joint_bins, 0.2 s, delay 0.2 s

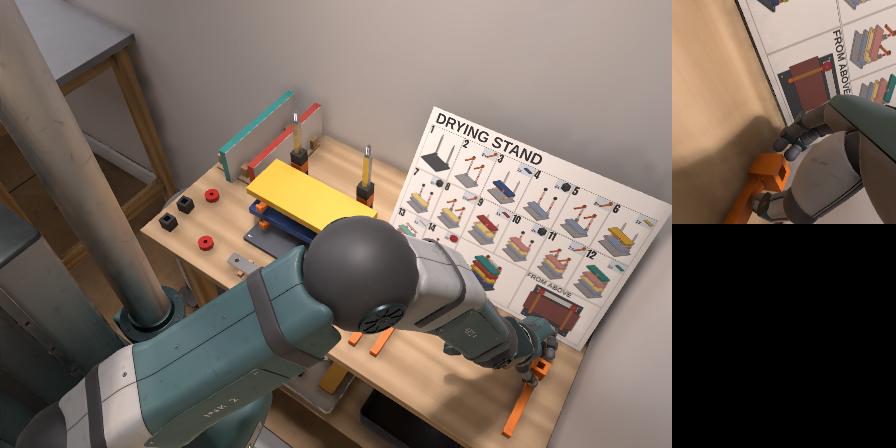R joints -56 54 97 -16 -44, 434 528 25, 50 -1 -87, 1 100 0, 46, tips 15 16 124, 24 77 125, 7 77 125. Torso joints 608. Base. Camera 341 39 874, -35 51 -79, 82 57 1

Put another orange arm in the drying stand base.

128 128 128 128 128 49 128 132 128 128 124 128 128 123 128 128 128 128 128
